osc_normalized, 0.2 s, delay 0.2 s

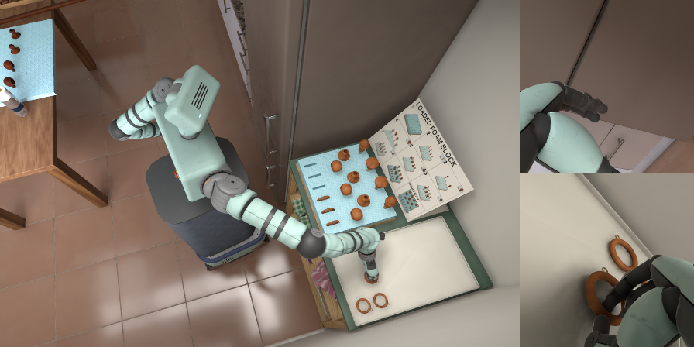R 439 -633 846, 0 0 -100, -18 -98 0, 0, tips 15 29 90, 16 47 92, 6 37 56. L 83 383 693, 17 29 -94, -98 8 -16, 81, tips 13 10 103, 18 -89 104, 3 -90 105. Base. Camera 9 -649 2216, 15 39 -91, 90 -43 -3

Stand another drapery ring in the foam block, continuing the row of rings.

[-0.003, 0.015, 0.109, 0.002, 0.001, -0.021, 1.00, 0.000, 0.000, 0.000, 0.000, 0.000, 0.000, 0.000, 0.000, 0.000, 0.000, 0.000, 0.000, 0.000, 0.000, 0.000, -1.00, 0.000, 0.000, 0.000, 0.000, 0.000, 0.000, 0.000, 0.000, 0.000, 0.000, 0.000, 0.000]
